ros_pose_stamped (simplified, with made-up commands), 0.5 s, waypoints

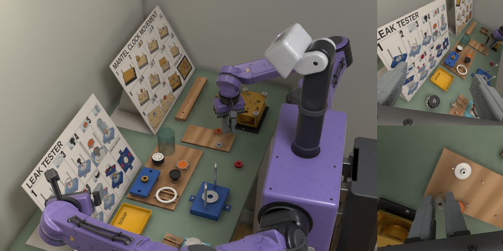R 317 -457 49, 0 0 -100, 87 50 0, 18. L 563 193 343, 19 -85 -50, -94 -31 16, 94. Base. Camera 51 1129 1461, 19 -73 -66, -97 -24 0
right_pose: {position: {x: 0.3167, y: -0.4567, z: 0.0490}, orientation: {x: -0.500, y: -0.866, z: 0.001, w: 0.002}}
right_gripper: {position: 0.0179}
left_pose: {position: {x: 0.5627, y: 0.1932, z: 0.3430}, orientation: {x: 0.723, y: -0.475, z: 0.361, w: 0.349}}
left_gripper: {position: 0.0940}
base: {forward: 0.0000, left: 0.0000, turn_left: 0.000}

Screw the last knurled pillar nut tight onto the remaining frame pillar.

right_pose: {position: {x: 0.3151, y: -0.4671, z: 0.0934}, orientation: {x: -0.500, y: -0.866, z: 0.001, w: 0.002}}
right_gripper: {position: 0.0002}
left_pose: {position: {x: 0.5627, y: 0.1933, z: 0.3430}, orientation: {x: 0.723, y: -0.475, z: 0.361, w: 0.348}}
base: {forward: 0.0000, left: 0.0000, turn_left: -0.001}
